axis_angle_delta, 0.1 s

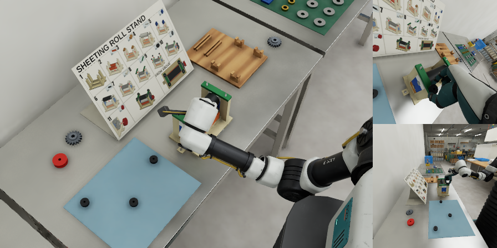R 453 -379 149, 1 0 -100, 22 -98 0, 10, tips 16 29 124, 19 64 125, 7 45 62, -10 43 56, -22 42 51. Base. Camera 246 351 1233, 18 -54 -82, -95 -31 0

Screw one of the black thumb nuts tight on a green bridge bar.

position: -0.1 -0.1 0.1; rotation: 0.00 0.07 -1.00 8.6; gripper: 0.0; thumb: 0.5 2.4 -0.9; index: 0.0 -2.2 -0.9; middle: 0.0 0.0 0.0; ring: 0.0 0.0 0.0; little: 0.1 -0.1 0.1
base: 0.0 0.0 0.0
